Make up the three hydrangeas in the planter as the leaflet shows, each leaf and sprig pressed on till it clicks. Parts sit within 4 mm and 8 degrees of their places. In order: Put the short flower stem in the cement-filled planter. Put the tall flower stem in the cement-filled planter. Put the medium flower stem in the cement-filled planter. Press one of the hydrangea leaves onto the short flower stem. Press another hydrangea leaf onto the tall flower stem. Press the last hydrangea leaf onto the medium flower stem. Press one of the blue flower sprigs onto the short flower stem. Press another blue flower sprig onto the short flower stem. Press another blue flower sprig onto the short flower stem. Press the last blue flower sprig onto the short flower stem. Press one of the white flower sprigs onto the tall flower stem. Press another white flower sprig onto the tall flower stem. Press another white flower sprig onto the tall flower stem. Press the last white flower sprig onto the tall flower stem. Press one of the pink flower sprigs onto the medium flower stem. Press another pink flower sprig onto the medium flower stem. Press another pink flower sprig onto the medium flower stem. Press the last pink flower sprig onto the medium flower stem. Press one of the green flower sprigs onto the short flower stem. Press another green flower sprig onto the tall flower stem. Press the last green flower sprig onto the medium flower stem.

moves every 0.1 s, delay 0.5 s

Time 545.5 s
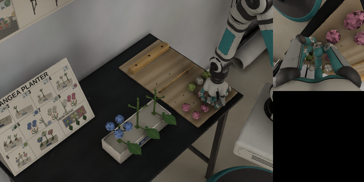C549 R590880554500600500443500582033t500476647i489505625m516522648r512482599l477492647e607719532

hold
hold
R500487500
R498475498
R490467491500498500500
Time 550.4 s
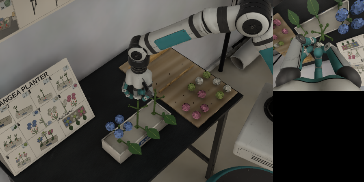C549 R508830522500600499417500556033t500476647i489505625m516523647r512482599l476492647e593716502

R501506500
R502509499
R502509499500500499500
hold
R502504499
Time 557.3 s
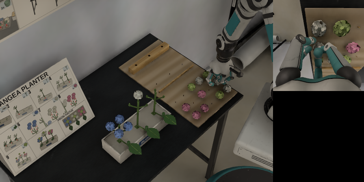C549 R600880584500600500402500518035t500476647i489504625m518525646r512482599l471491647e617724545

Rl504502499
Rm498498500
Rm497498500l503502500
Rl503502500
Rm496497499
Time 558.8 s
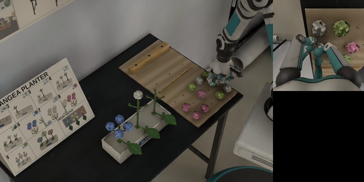C549 R600878584500600500402500517033t500476647i489504625m516522647r512482599l475492648e617723544

R465477469500499500500
R465477469
R465477469
R465477469
R465477469499499500500
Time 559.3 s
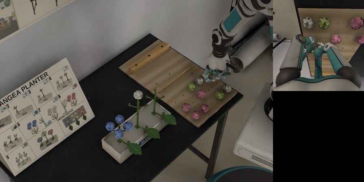C549 R590864574500600500401500517033t500476647i489504625m516522647r512482599l475492648e617714529

R465477470
R465477470499499501500
R465477470
R465476469
R465477469
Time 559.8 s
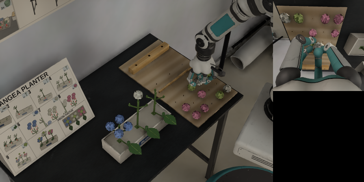C549 R570852558501600501401501515033t500476647i489504625m516522647r512482599l475492648e615709515

R465477470500499500500
R464477470
R465477470499499501500
R465477470499499501500
R466476470
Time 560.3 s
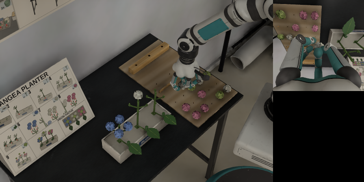C549 R553841544500600500401500514033t500476647i489504625m516522647r512482599l475492648e615707507

R466477470
R468478472499499500500
R471481475
R479489482
R488498489
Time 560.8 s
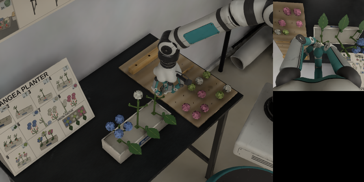C549 R531827526500600501401500513033t500476647i489504625m516522647r512482599l475492648e611707500

R496500495
R500500499
hold
hold
hold
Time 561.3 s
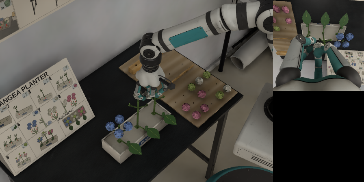C549 R517820515501600500401501512033t500476647i489504625m516522647r512482599l475492648e606709498

hold
R502499501
hold
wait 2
R502507502
R503515504
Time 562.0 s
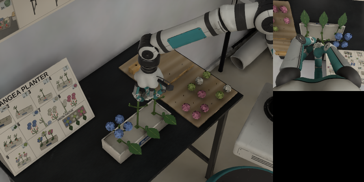C549 R517821514501600500401501512033t500476647i489504625m516522647r512482599l475492648e605710498

R503518503
R501516501500500501500
R502513500
R502509500
hold
R501500501
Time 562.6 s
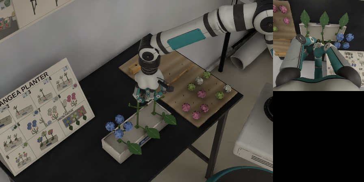C549 R517825515501600500401501512033t500476647i489504625m516522647r512482599l475492648e603711499

hold
hold
hold
R501500500
R500502500
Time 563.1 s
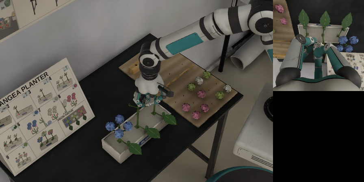C549 R517831515500600500401500512033t500476647i489504625m516522647r512482599l475492648e601711499

R501503500
R501505500
R502507500
R502509500m499500499
R502509500l504503499
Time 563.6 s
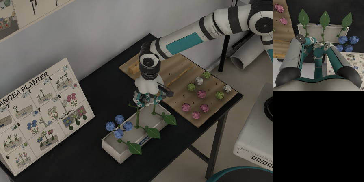C549 R517831515500600500401500512033t500476647i489504625m516522647r512482599l475492648e601711499

Rm498500499
R501503500
R501500500m498499500
R501498500m497498500
R501497501m499499500
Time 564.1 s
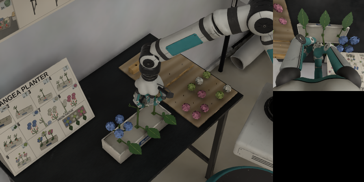C549 R517832515499600500401499512033t500476647i488504623m516522647r512482598l475492648e600712499

R502497501m499497500
Rm498496498
R502498500
Rm497496498
Rm496496498
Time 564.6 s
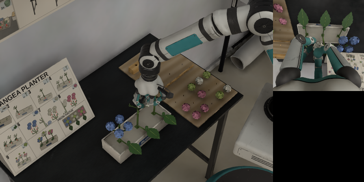C549 R517832515500600500401500512034t500476647i489505624m516523647r512482598l475492648e600712499

Rm498499499l497499500
Rm500501499
Rm501503500
Rm502503500l498499500
Rl499500500
Rm501501500l500500499
Rl499499499
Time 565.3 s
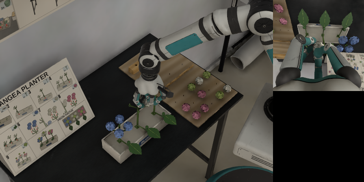C549 R517831515500600500401500512033t500476647i489505625m517522647r512482598l474493648e600712499

hold
Rl499499499
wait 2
R501487501
R502475502
R507469507
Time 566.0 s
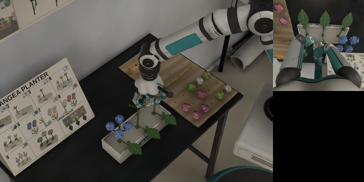C549 R517831515500600500401500512035t500476647i489504625m518525647r512482599l471491647e600712499

R513472513500501500500
R516485517500506500500
R518500520500512500500
R523514527500515500500
R529522533500516500500
R532526536500517500500
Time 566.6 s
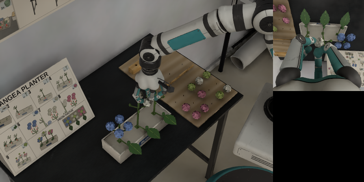C549 R518822517500600500401500512035t500476647i489504625m518525647r512482599l471491647e607709499

R533527536500517500500
R533527536501516499500
R532527536501516499500
R532527536500516500500
R532527536500516500500
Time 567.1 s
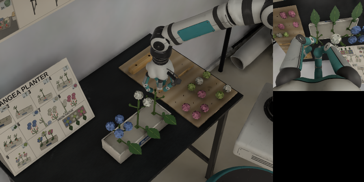C549 R529825529500600500405500532035t500476647i489504625m518525647r512482599l471491647e611708501

R532527536501516500500
R532527536501516500500
R532526536501516500500
R532526536501516500500
R532527536501516500500
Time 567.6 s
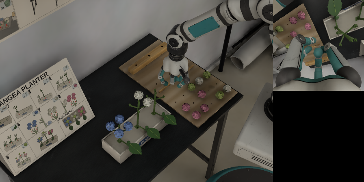C549 R546840548500600499420500559035t500476647i489504625m518525647r512482599l471491647e610709509

R532527536501516500500
R531526535501516500500
R528525532500515500500
R520522522500510500500
R511518512501505500500
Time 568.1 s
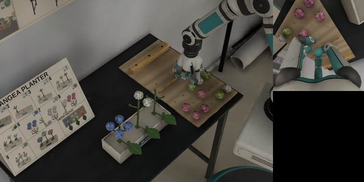C549 R563855567500600500441500580035t500476647i489504625m518525647r512482599l471491647e609713522

R504510504
hold
hold
hold
hold
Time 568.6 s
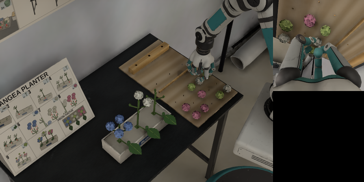C549 R578869584499600499464501593035t500476647i489504625m518525647r512482599l471491647e609721537

hold
R500499499
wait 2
R501500499
hold
R501501499
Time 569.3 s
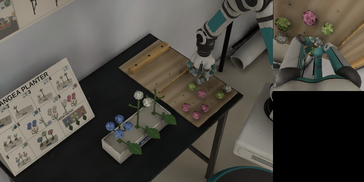C549 R579872585500600500465500594035t500476647i489504625m518525647r512482599l471491647e608723539

R501508499500501499500
R501516499
R500518500
R501516499
R501509499
hold
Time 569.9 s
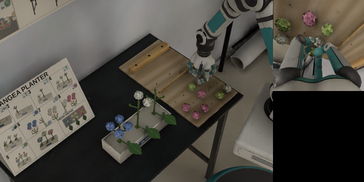C549 R578872584500600500465500594035t500476647i489504625m518525647r512482599l471491647e608724540

hold
hold
Rm498497499l503501500
hold
Rm498497500
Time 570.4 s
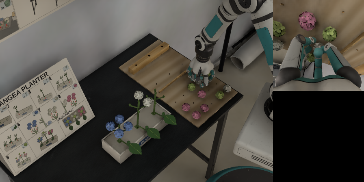C549 R578880584501600500466500594035t500476647i489504625m518525647r512482599l471491647e605728544

Rl503501500
Rm498498500l503501500
Rm497497500
Rl503501500
Rm496497499
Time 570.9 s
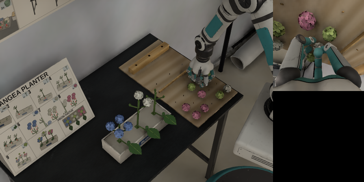C549 R578880584501600500466500594034t500476647i489504625m517523646r512482599l473491647e605728543

Rm496497498l504501499
Rm496498498l505502498
Rm497499498l506503497
hold
R501497500
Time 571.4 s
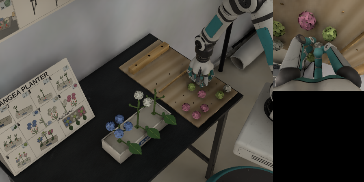C549 R578880584500600500466500594033t500476647i489504625m516522648r512482599l474491648e605728543

R501487500
R500474499
R495460495
R490453490
R480455482499503500500
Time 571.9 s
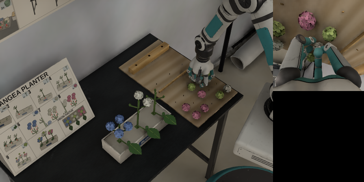C549 R578880584501600500466500594033t500476647i489504625m516523647r512482599l475491647e605728543

R472463474499506500500
R466470469500508500500
R464474467500508500500
R464475467499507500500
R464476467499507500500
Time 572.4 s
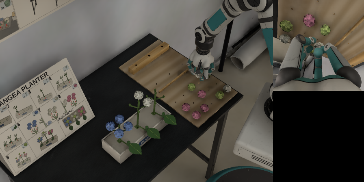C549 R576865583500600500466500594034t500476647i489505625m516523647r512482599l476491647e610719534

R463476467499507501500
R463476467500507501500
R464476467500507501500
R464476467499506500500
R464476467499506500500
